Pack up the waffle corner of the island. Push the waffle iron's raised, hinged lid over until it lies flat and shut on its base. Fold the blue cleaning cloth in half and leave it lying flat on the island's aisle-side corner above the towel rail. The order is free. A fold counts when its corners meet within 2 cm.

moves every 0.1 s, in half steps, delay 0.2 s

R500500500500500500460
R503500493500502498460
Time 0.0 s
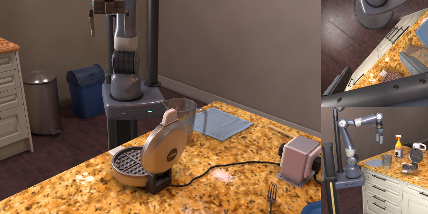C526 R454581568500600500598500520110e465536651

R507502484500504498460
R517506467497508496460
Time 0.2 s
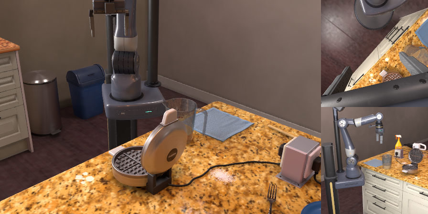C526 R454581568500600500598500520106e465536651

R528510449497514492468
R537514431496520489500
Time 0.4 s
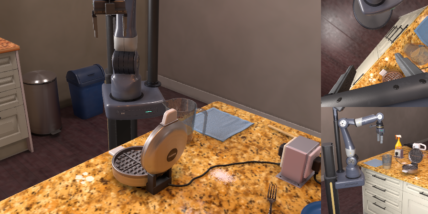C526 R455582566501600499598499518088e464536650

R544516415494524487500
R549516410492524487500
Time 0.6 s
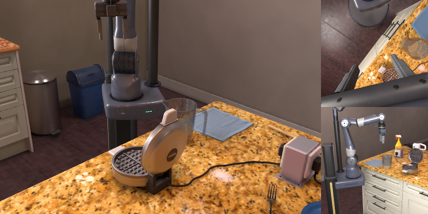C526 R459583559504600498599496512070e464535646

R549516410490524488500
R549516408489524486500
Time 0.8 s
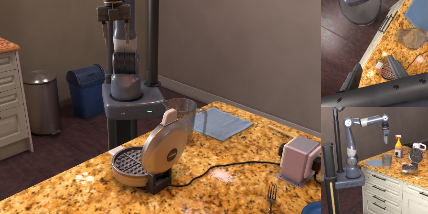C526 R464585549509599495600491502060e463535638

R551516406489524486500
R549514406488524488500
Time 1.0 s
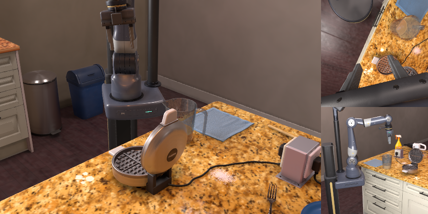C526 R469587539513599490599487493060e463535631

R549514406488524488500
R547514407488524488500
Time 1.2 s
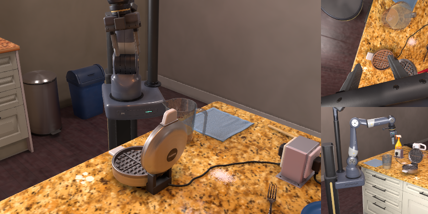C526 R475589529516598486597482485060e463535624

R547514407486524490500
R547514409486524490500
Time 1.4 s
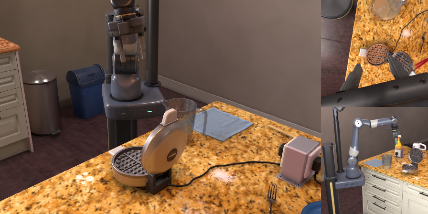C526 R480590518519596480594477477060e464537617

R547514409486524490500
R547514407486524492500
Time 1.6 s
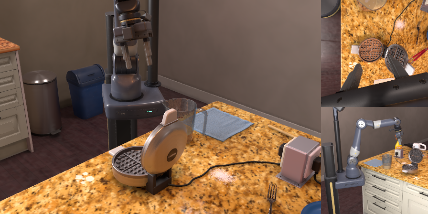C526 R485592508520594474591472470060e465538610

R545514407484522493500
R545514407484522493500
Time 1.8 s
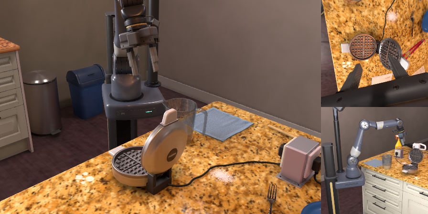C526 R490594498520592468587468463060e467541603

R545512407485524495500
R542510414485522496500
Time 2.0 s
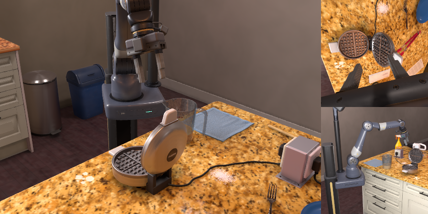C526 R495596487520590461583464457060e469544596

R534510425485518496500
R523506445489512498500
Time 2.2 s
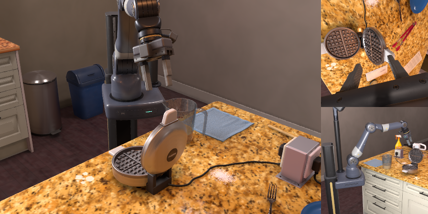C526 R500597477517588455578460452060e472548588

R514502465491508497500
R507500484
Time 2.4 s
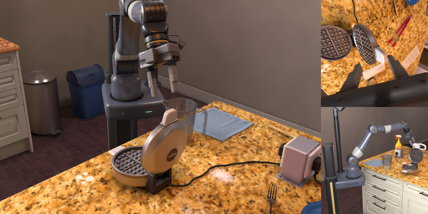C526 R503599469515585450575457449060e475553582

R501498496498502500500
hold
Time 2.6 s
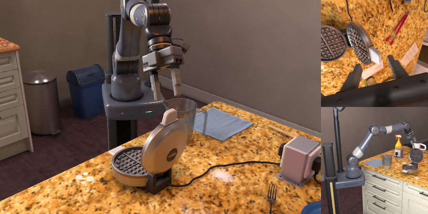C526 R505599466515584448573455448060e477555579

hold
hold
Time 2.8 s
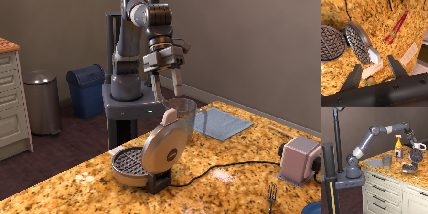C526 R505599465514584448573456448060e477556579

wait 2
R497496505
hold
R497496505
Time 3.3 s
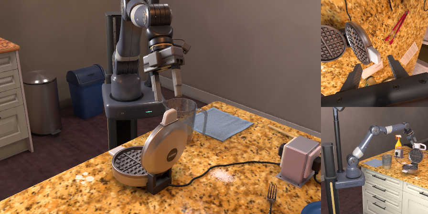C526 R505599465514584448573456448060e477556578

R496498503
hold
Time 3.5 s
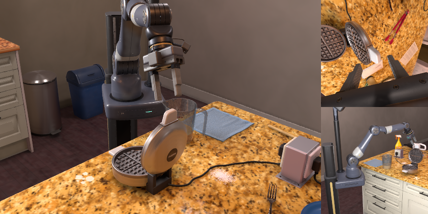C526 R505599466514584448573456448060e477555579

hold
R500506498
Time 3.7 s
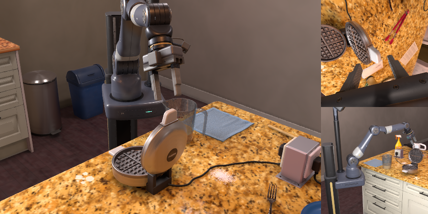C526 R505599466514584448573456448060e477555579

R501516492
R501530480500502500500
R501540471
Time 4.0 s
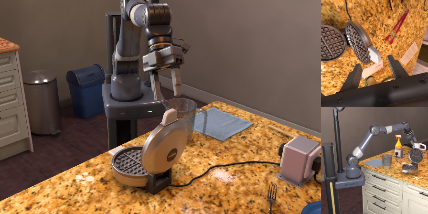C526 R505599465514584448573456448060e477556579

R498544476502502498500
R490536488504502497500
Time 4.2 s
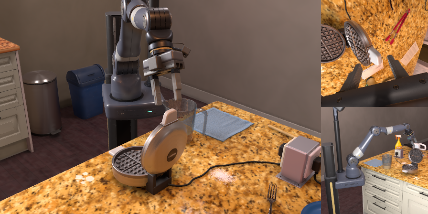C526 R505603463514584448573456448060e477558576

R472516513509502494500
R456500540514502489476
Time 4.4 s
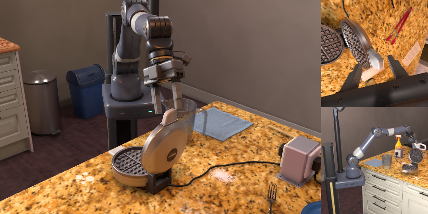C526 R505608460514585448572456447060e478560573

R441498557518502485500
R436506562517500483500
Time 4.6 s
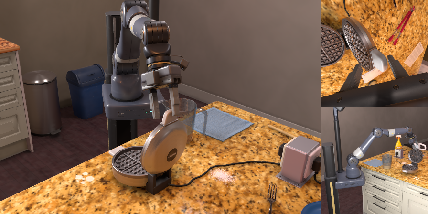C526 R503610461515586451571456445060e476561573

R436516562512498478500
R441522559503496471500
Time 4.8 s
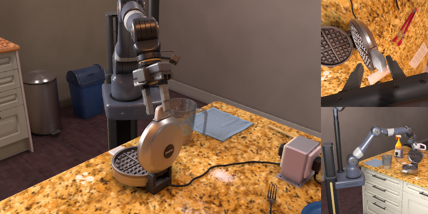C526 R497610467520588456568456442049e472557576

R445530558495498470500
R448536554489500473500
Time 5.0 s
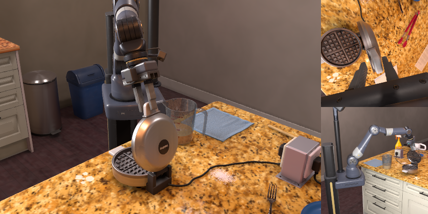C526 R490612473527588460564453440036e467552581

R452546551486498478500
R453554547482498481500
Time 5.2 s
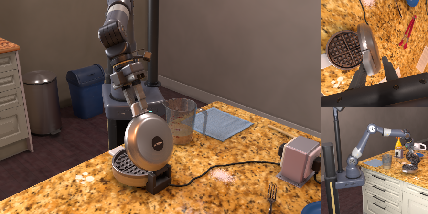C526 R484615480537583459559445441036e463548587

R459558542482500481500
R462562537482500481500
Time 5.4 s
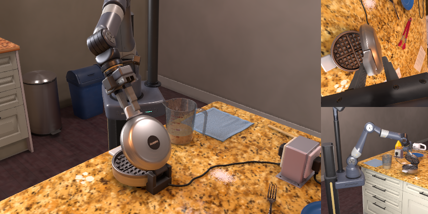C526 R478621486544577455554436445036e459546592

R467568532480500481500
R472570527480500481500
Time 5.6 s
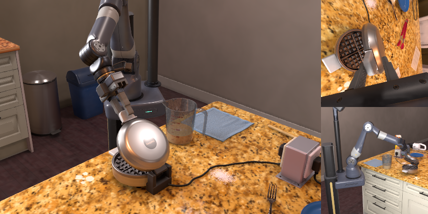C526 R474627490550570449549429449036e456545593

R479568522483500483500
R484560515483500485500
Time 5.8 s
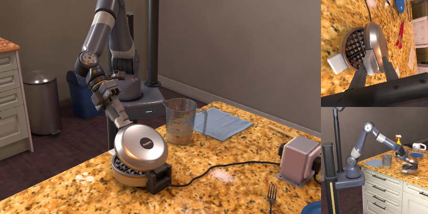C526 R470635494554563444543422455036e453546592

R490552510485498486500
R493542505488498490500
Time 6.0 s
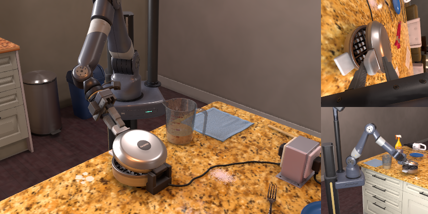C526 R467643497558555440538417460037e450549588

R497532505490500492500
R497522505493500493500
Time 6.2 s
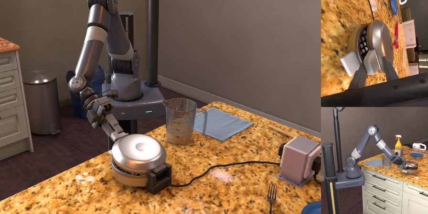C526 R466649498561549438534413465037e446553583

R498510502495500497500
hold
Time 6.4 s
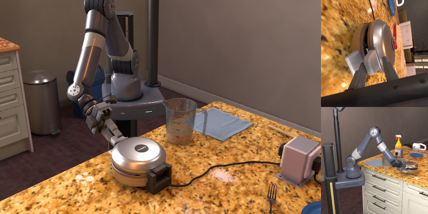C526 R466653498563544436531410468037e444556580

R500498502
hold
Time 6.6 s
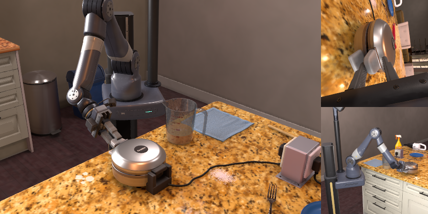C526 R465654498563542435530409470037e443557578

hold
R493498509
R485496519502500502500
R471492531505500503500
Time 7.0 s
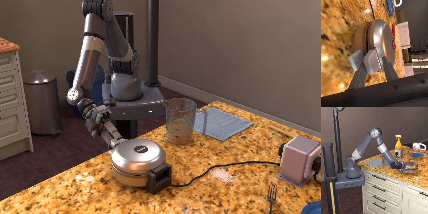C526 R465654498563542435530409470037e443557578

R459488546505500505500
R472476551508500509500
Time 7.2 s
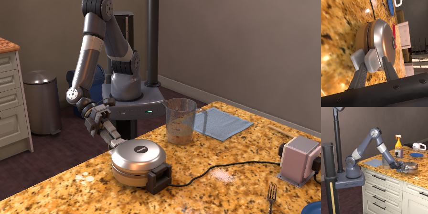C526 R464654500563543435530410469036e443557579

R497462551512500512500
R523444549517500515500
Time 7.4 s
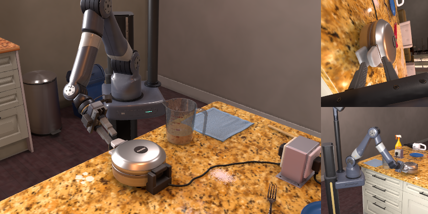C526 R460653505562545436531411467036e441554583

R543432549520500519500
R556432553520500521500
